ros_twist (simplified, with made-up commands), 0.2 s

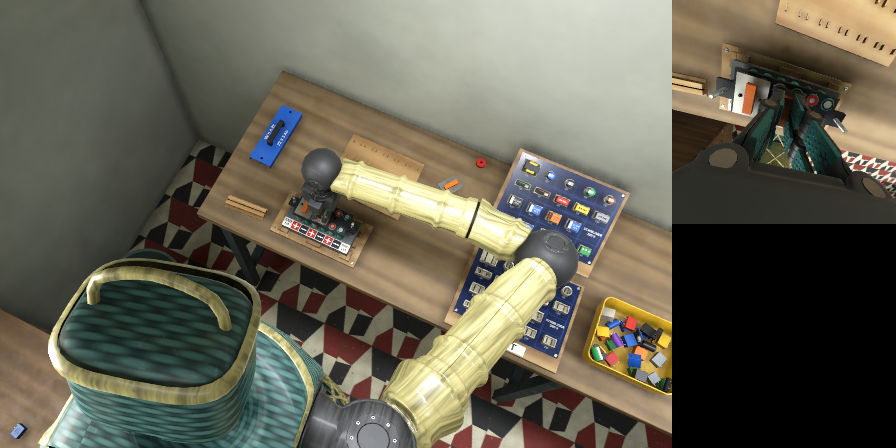R 566 34 913, 0 0 -100, -10 -100 0, 11. Base. Camera 64 -168 2269, 33 11 -94, 34 -94 1

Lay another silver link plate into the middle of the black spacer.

twist: {linear: {x: 0.000, y: -0.002, z: -0.023}, angular: {x: 0.00, y: 0.00, z: 0.00}}
gripper: {position: 0.000}
cmd_vel: {linear: {x: 0.000, y: 0.000}, angular: {z: 0.00}}
